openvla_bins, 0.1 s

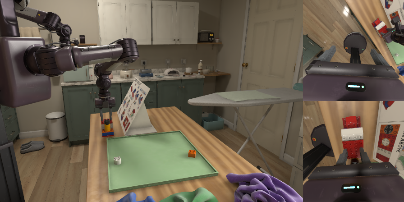R -263 101 1189, 1 96 27, 96 -8 26, 38. L -489 -193 1199, 1 96 27, 87 12 -48, 110. Base. Camera 497, -1 -96 -27

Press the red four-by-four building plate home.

128 121 127 128 128 128 88 128 128 129 128 128 128 255 128 128 128
